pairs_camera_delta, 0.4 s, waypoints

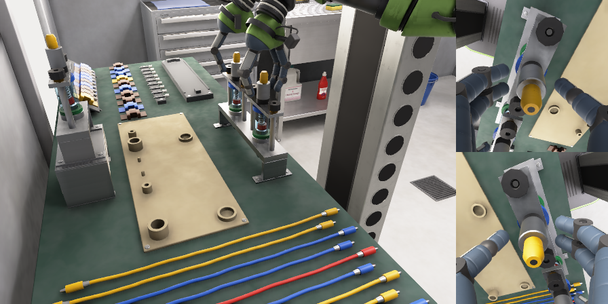R 22 -226 887, 2 85 52, 99 -7 8, 51, tips 0 -35 145, 12 34 147, -12 34 147. L 79 -146 758, 2 85 53, -82 32 -48, 51, tips 0 35 145, 12 -33 147, -12 -33 147. Base. Camera 478, -2 -85 -53

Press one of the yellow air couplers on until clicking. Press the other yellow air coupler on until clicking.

R: position x=+0 y=-25 z=-16 rotation rx=+0.7 ry=+0.4 rz=+0.4 grip=-25 thumb thumb_x=+0 thumb_y=+13 thumb_z=+0 index index_x=+0 index_y=-12 index_z=+0 middle middle_x=+0 middle_y=-12 middle_z=+0 | L: position x=+0 y=-25 z=-16 rotation rx=-0.1 ry=-0.4 rz=-0.2 grip=-25 thumb thumb_x=+0 thumb_y=-13 thumb_z=+0 index index_x=+0 index_y=+14 index_z=+0 middle middle_x=+0 middle_y=+13 middle_z=-1 | base forward=+0 left=+0 turn_left=+0.0
